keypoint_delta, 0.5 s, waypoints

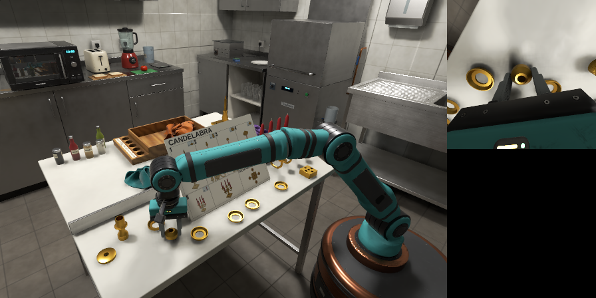R -156 640 622, 0 100 0, -99 0 -16, 41. Base. Camera 663, 1 47 88, 100 -2 0

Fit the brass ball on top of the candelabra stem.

R499464500461501493540501506 B500500500
